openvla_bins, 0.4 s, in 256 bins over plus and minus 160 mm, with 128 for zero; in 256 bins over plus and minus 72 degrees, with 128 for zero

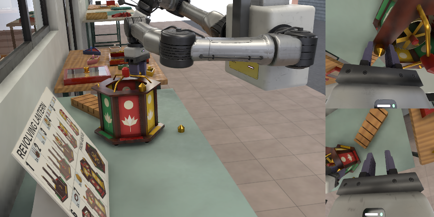R -137 -323 1547, -49 81 32, 5 -35 94, 27. L -93 -135 1366, 3 94 35, -52 31 -79, 33. Base. Camera 548, -3 -94 -35

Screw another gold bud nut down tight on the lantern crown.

128 128 128 128 128 128 73 128 127 128 125 44 98 90 128 128 128
